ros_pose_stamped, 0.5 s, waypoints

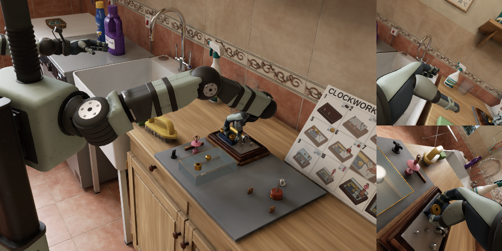R 525 -408 70, 0 1 -100, 37 93 1, 27, tips 13 19 104, 20 59 105, 5 59 105, -8 34 55. L 534 201 271, 19 -97 -15, -98 -19 0, 81, tips 13 10 103, 18 -89 104, 3 -89 105, -11 -90 102. Base. Camera -514 -808 761, 75 42 -51, 50 -86 3
right_pose: {position: {x: 0.5254, y: -0.4079, z: 0.0702}, orientation: {x: -0.190, y: -0.982, z: -0.004, w: 0.001}}
right_gripper: {position: 0.0271}
right_thumb: {thumb_x: 0.0127, thumb_y: 0.0194, thumb_z: 0.1042}
right_index: {index_x: 0.0197, index_y: 0.0592, index_z: 0.1050}
right_middle: {middle_x: 0.0055, middle_y: 0.0589, middle_z: 0.1053}
right_ring: {ring_x: -0.0081, ring_y: 0.0337, ring_z: 0.0551}
left_pose: {position: {x: 0.5340, y: 0.2010, z: 0.2708}, orientation: {x: 0.586, y: -0.481, z: 0.502, w: 0.416}}
left_gripper: {position: 0.0806}
left_thumb: {thumb_x: 0.0126, thumb_y: 0.0103, thumb_z: 0.1033}
left_index: {index_x: 0.0178, index_y: -0.0890, index_z: 0.1043}
left_middle: {middle_x: 0.0033, middle_y: -0.0895, middle_z: 0.1053}
left_ring: {ring_x: -0.0106, ring_y: -0.0901, ring_z: 0.1021}
base: {forward: 0.0000, left: 0.0000, turn_left: 0.000}

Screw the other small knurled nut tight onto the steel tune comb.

right_pose: {position: {x: 0.5254, y: -0.4078, z: 0.0703}, orientation: {x: -0.190, y: -0.982, z: -0.004, w: 0.001}}
right_gripper: {position: 0.0041}
right_thumb: {thumb_x: 0.0137, thumb_y: 0.0320, thumb_z: 0.1023}
right_index: {index_x: 0.0197, index_y: 0.0521, index_z: 0.1051}
right_middle: {middle_x: 0.0055, middle_y: 0.0496, middle_z: 0.1037}
right_ring: {ring_x: -0.0081, ring_y: 0.0337, ring_z: 0.0531}
left_pose: {position: {x: 0.5339, y: 0.2010, z: 0.2709}, orientation: {x: 0.586, y: -0.481, z: 0.503, w: 0.416}}
base: {forward: -0.0005, left: 0.0003, turn_left: 0.000}
